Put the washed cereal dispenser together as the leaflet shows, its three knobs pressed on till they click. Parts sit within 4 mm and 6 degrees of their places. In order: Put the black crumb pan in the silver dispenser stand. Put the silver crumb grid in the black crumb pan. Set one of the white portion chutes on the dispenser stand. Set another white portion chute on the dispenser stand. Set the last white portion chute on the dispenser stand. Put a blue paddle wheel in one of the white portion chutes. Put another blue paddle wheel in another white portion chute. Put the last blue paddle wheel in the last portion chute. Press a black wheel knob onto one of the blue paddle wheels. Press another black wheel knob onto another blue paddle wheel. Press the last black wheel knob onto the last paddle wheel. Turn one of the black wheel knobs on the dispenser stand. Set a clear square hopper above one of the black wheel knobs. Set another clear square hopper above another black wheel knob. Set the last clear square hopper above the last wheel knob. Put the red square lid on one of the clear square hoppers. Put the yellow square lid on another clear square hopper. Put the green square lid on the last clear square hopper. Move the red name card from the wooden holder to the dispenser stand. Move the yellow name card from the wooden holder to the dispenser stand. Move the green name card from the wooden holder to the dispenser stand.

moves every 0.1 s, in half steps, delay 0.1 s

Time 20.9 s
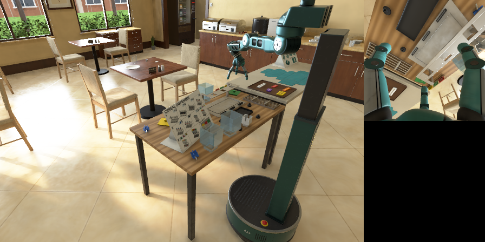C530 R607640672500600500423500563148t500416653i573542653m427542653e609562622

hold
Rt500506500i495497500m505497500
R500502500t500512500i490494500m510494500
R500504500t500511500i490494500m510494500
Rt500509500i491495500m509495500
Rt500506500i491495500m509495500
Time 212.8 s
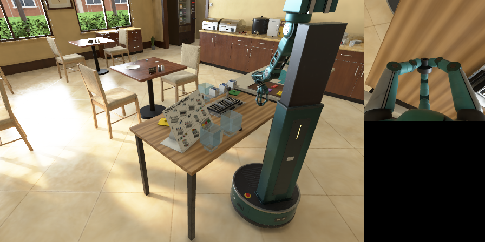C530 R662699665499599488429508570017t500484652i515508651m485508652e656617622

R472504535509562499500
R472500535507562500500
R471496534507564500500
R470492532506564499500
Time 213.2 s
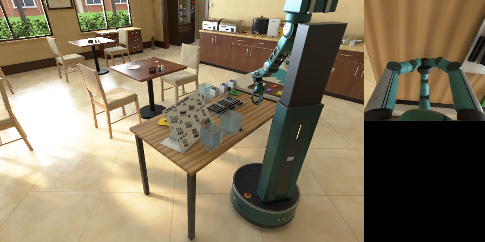C530 R656700672496600496470503595017t500484652i515508651m485508652e657610634

R470486532506562499500
R469478530507562500500
R469472526505562501500
R468464521504564502500
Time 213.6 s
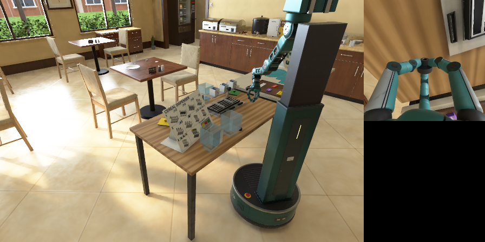C530 R649696679497600502518498598017t500484652i515508651m485508652e657608637

R466456521504564502500
R464448517505562504500
R462442514504562507500
R461438512502562508500
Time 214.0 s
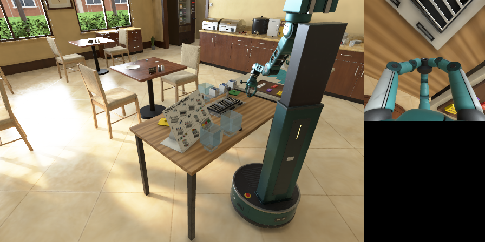C530 R641686684497600507561496579017t500484652i515508651m485508652e657613631

R458434511502562511500
R453432512501560513500
R450434514500558516500
R448454522501546513500
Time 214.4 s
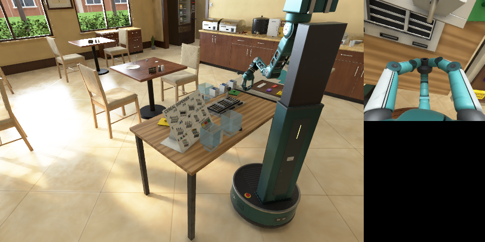C530 R631671687493599511590502543017t500484652i515508651m485508652e657617623

R450474530500530512500
R461492528500514507500
R477504523
R488508514
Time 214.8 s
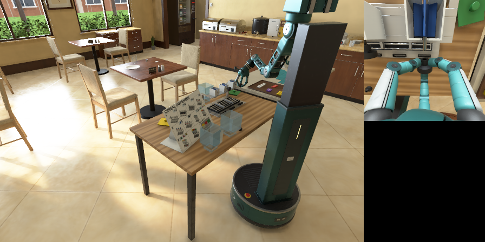C530 R621666693488599512597509524017t500484652i515508651m485508652e655616624

hold
R500500500
hold
hold
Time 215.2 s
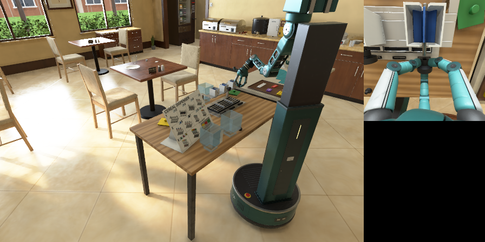C530 R620667694488598512597509524017t500484652i515508651m485508652e654615626

hold
R498500501499502498500
R497500502498502497500
R495500503495500496500
R496500505494500494500
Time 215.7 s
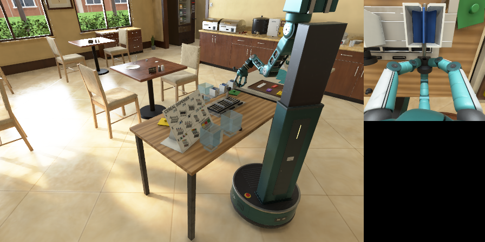C530 R620667694489599512597508524017t500484652i515508651m485508652e653615626

R494500506494500494500
R492502507
R492500510
R492500507
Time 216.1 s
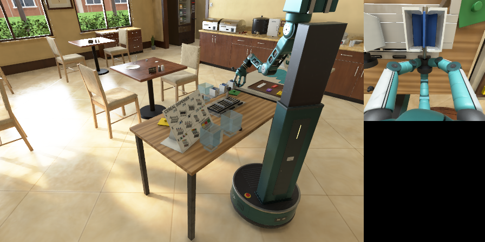C530 R619667695493599508597505523017t500484652i515508651m485508652e652613630

R492500507
R493500509
R492498510
R491500508
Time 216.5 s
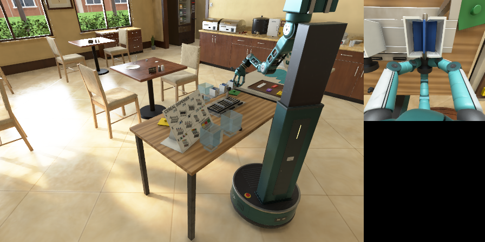C530 R617667697493599508597505523017t500484652i515508651m485508652e651611632

R494500506i473484481m529483478
hold
hold
R501500502
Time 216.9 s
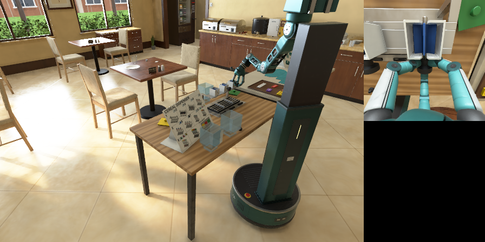C530 R617667698493599508597505523016t500484652i514508651m485509652e650610633

R505500497
R506502494
R505500492
hold
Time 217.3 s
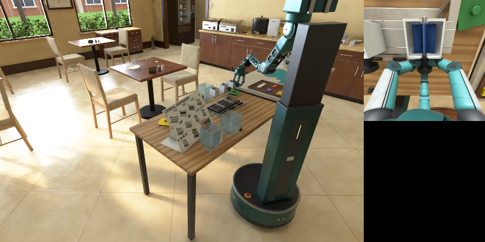C530 R617667697493599508597505523016t500484652i514508651m485508652e651611632

hold
R499500503
R498500504
R498500504
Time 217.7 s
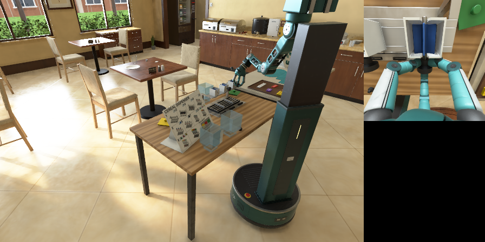C530 R617667697493599508597505523016t500484652i514508651m485508652e651611632

R498500501
hold
hold
Rt500512494i486492492m516490491
Rt500499500i499500500m501500500
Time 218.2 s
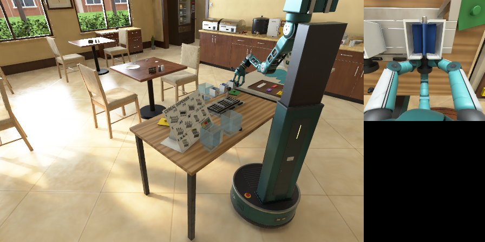C530 R617667697493599508597505523017t500484652i515508651m485508652e651611632

Ri501500500m499500500
Rt500499500i501501500m499501500
Rt500499499i501501499m499501499
Rt500498499i502501499m499501499
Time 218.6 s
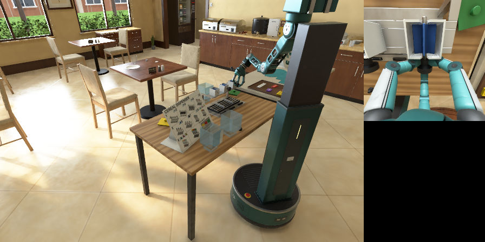C530 R617667697493599508597505523021t500482652i517510652m483510653e651611632

Rt500495500i504502500m496502499
Rt500494501i505503501m496502500
Rt500496501i503502501
hold
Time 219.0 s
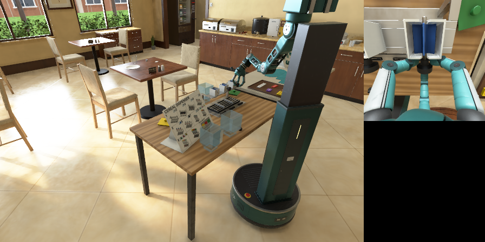C530 R617667697493599508597505523031t500476652i521512652m480512652e651611632

hold
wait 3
R502484499
R502466496
R504450495
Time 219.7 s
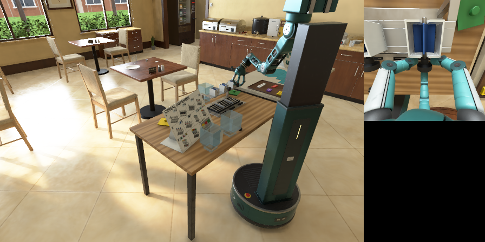C530 R617665697493599508597505523032t500476652i521512652m479512652e651611632

R504444495503496501500
R495452496514484501500
R487468494525470499500
R479480492533456497500
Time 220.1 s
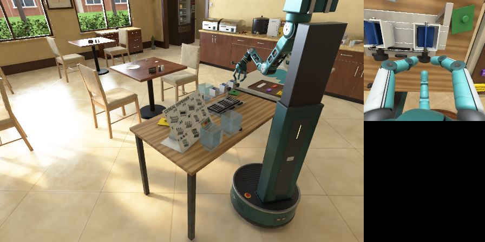C530 R617654696491598515595503532032t500476652i521512652m479512652e651612631

R474488492536450494500
R472492491535450493500
R472494489536448490500
R474496488538448489500
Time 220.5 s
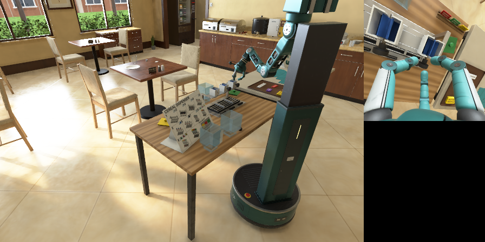C530 R611651695486592537576486563032t500476652i521512652m479512652e649615625

R474498488537450487500
R473500486535450484500
R472500484534450482500
R473500482534450479500
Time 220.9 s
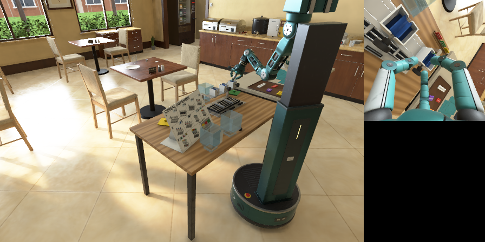C530 R605650692477581554544459580032t500476652i521512652m479512652e648618618

R472500477533450478500
R473500474530448477500
R475502471530448477500
R475502466528448476500
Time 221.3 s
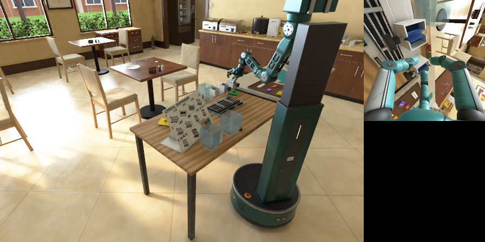C530 R599650688467571562503435576032t500476652i521512652m479512652e647621611

R476500463527448475500
R479500457525446476500
R480500451521444476500
R482502448516444476500
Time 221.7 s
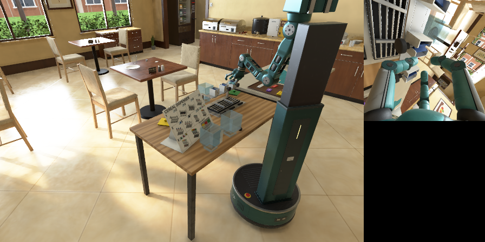C530 R593650679454566560462425554032t500476652i521512652m479512652e647623604

R487504443514444477500
R489504439514442480500
R494504436512440481500
R496506432510438482500
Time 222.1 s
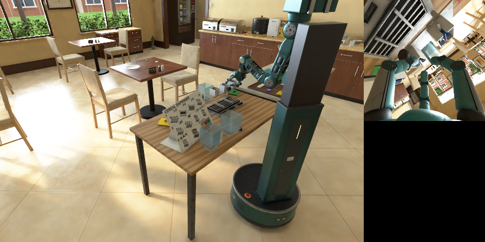C530 R590651665442569544433429522032t500476652i521512652m479512652e649624598

R499508428509438483500
R501510427508438486500
R505512427509438488500
R507516426511438491500
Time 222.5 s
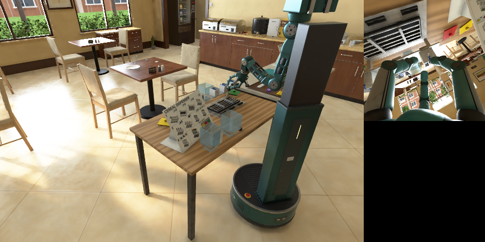C530 R590653649436574520423438483032t500476652i521512652m479512652e654626591

R508518425513438490500
R510520427514438492500
R511522428516438492500
R512526430519438493500
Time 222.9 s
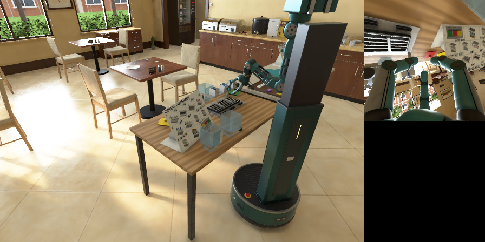C530 R591657632438578497437447443032t500476652i521512652m479512652e661626583

R511526433520438495500
R511528433521440497500
R512530434523442496500
R512532439525442494500
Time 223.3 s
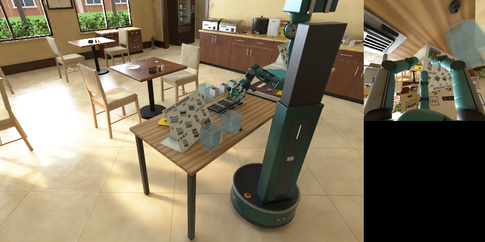C530 R594664616447583482470462413032t500476652i521512652m479512652e672625576

R510534443525442494500
R510536447525442494500
R509536448525442494500
R508536451526444493500
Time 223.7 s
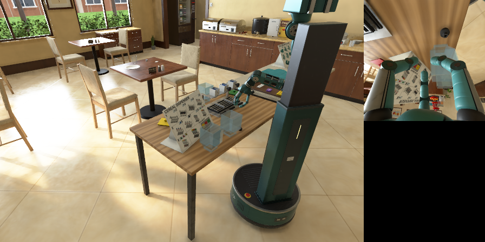C530 R597671603460589478511481402032t500476652i521512652m479512652e682623575

R509538453528444492500
R508540455527442491500
R505542457526442489500
R504546460525444487500
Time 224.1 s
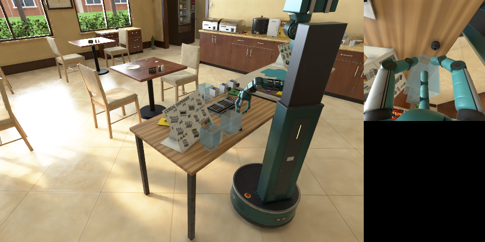C530 R599680593476596484552498414032t500476652i521512652m479512652e687622581

R503550463524446486500
R505556469521452485500
R504558476518460487500
R501548486509478492500
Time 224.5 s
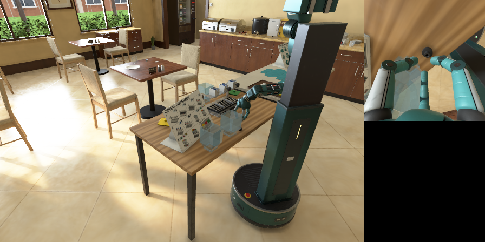C530 R600692586492600495581504441032t500476652i521512652m479512652e684623587

R500536496
R500522500498500501500
hold
R503502501500500500500
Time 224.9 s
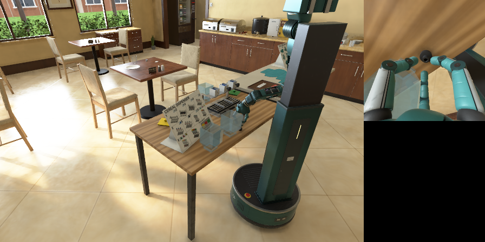C530 R600699585494600497584503446032t500476652i521512652m479512652e681624588

R500500500
hold
hold
R502508499
R502516499498498501500
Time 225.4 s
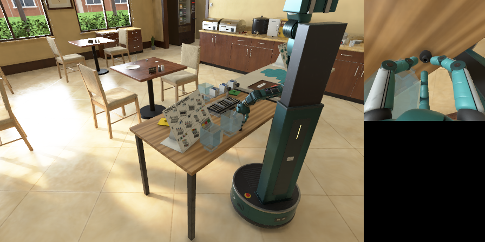C530 R600699585494600497584503446032t500476652i521512652m479512652e681624588

R502522499
R503524501
R500524500
R498520501
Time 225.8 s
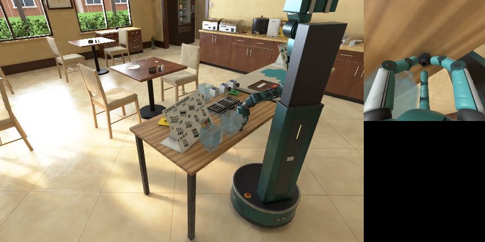C530 R601704585494600496585503447032t500476652i521512652m479512652e680624588

R500510500
hold
R500500500
hold
Rt500502500i498499500m501499500
Rt500504500i496498500m503498500
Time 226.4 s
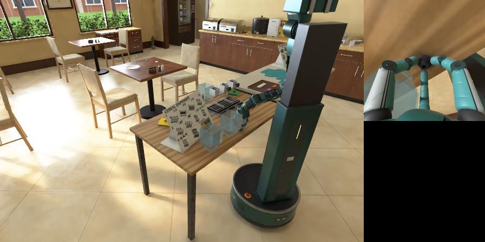C530 R601707585494600496585503447032t500476652i521512652m479512652e679624587

Rt500504500
Rt500504500i496498500m503498500
Rt500504500i496498500m503498500
Rt500504500i496498500m503498500
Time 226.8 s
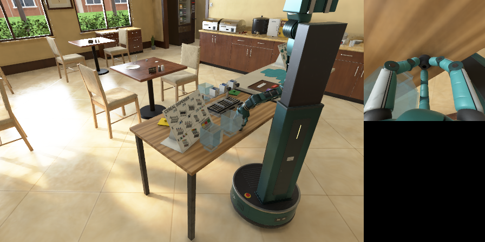C530 R601707585494600496585503447024t500480652i518510652m482510652e679624587

Rt500504500i496498500m503498500
Rt500504500i496498500m503498500
Rt500501500i499499500m501500500
Rt500506497i491495495m508496496
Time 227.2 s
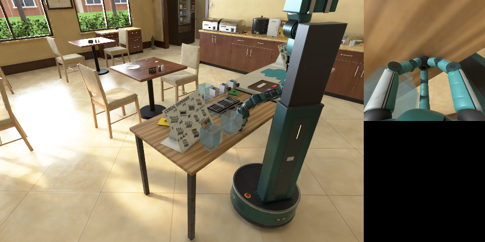C530 R601706585494600496585503447018t500484653i515509653m484509653e679624587

Rt500511494i485491491m515492492
Rt500514492i480489487m519489488
Rm518490489
hold
